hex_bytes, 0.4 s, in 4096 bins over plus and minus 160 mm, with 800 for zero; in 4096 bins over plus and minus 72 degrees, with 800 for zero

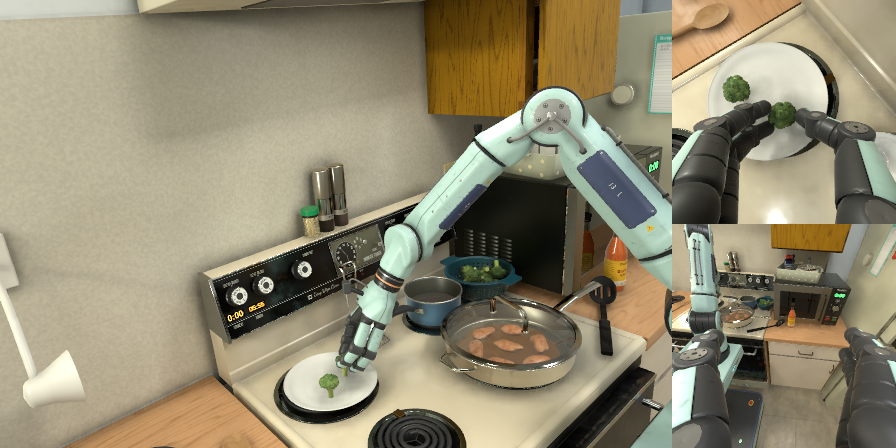R 1073 229 738, -64 35 68, 73 1 68, 152, tips 0 -92 177, 15 90 178, -15 90 178. L -38 623 940, -53 85 -8, -14 0 99, 28, tips 0 26 177, 15 -25 178, -15 -24 178. Camera 688, -3 33 95, 99 10 0

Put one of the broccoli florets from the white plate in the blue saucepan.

800800800800800800000800800800800800800800800800800800800800800800F0B8007D87FE80082F7F28008377F9
